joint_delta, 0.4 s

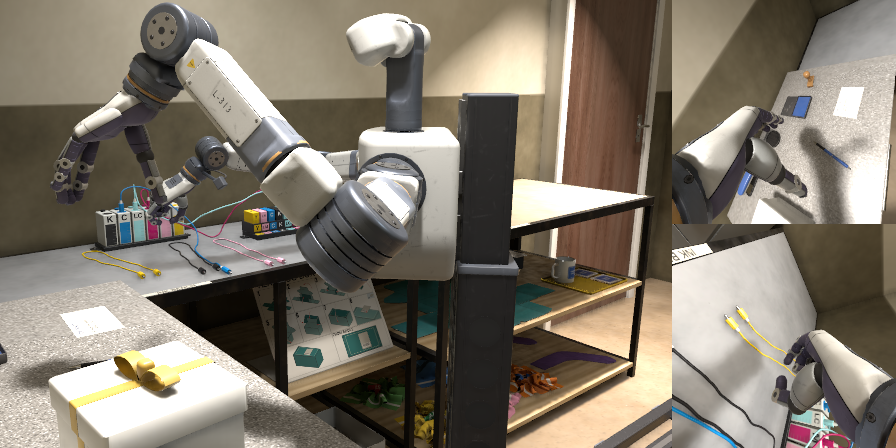R joints 74 54 -66 97 63 -61 -9, 656 -272 103, 30 -28 -91, 72 69 2, 9, tips 18 30 107, 18 64 108, 6 44 74, -10 41 66, -21 39 59. L joints 98 88 -53 108 91 -98 20, 420 460 315, 0 0 -100, -100 0 0, 96, tips 15 12 123, 21 -106 124, 4 -106 125, -13 -107 122, -28 -104 102. Torso joints 575. Base. Camera 38 1239 458, 11 -97 -22, -99 -12 0

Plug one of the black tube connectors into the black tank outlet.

R444507546468822439385501t500500500i500501500m500500500r500500499l500500500 L500500500500499500500500
